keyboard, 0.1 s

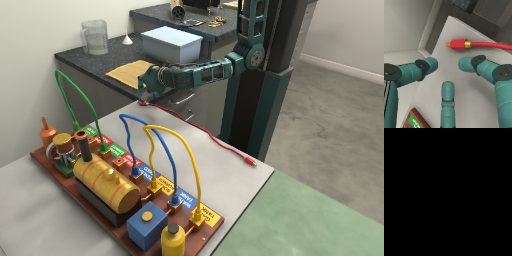R -161 512 868, -49 80 36, 57 60 -56, 32, tips 0 -24 152, 21 12 153, -21 12 152. Base. Camera 581, 3 61 80, 100 -5 0

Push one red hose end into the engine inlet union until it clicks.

> f6 w8 i2 q2 j2
